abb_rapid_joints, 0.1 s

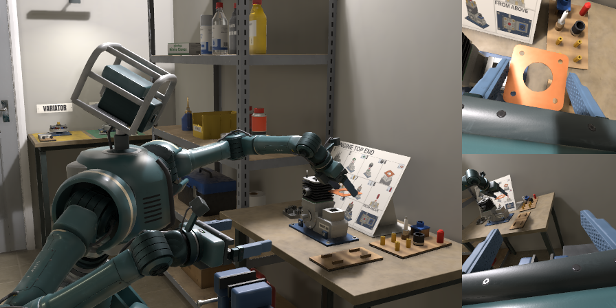R joints -19 60 41 127 -56 47 -35, 402 -283 266, 63 77 -7, 77 -63 -9, 110. L joints 101 58 -92 92 -124 83 72, 596 416 190, 53 41 -74, 61 -79 0, 79. Torso joints 258. Base. Camera 583 -1253 612, -20 96 -18, 98 21 -1
T_ROB_R: MoveAbsJ [-19.3,59.9,40.5,127.0,-55.6,46.9,-35.0], vmax, fine, tool0;
T_ROB_R: g_MoveTo 110.0;
T_ROB_L: MoveAbsJ [100.9,58.0,-92.3,92.0,-124.0,83.1,71.6], vmax, fine, tool0;
T_ROB_L: g_MoveTo 79.5;
Set_torso [258.1];
Set_base [0.0,0.0,0.0];

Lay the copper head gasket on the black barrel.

T_ROB_R: MoveAbsJ [-19.3,59.9,40.6,127.0,-55.7,46.9,-34.9], vmax, fine, tool0;
T_ROB_L: MoveAbsJ [104.6,63.1,-90.0,92.3,-121.4,85.2,64.7], vmax, fine, tool0;
T_ROB_L: g_MoveTo 76.9;
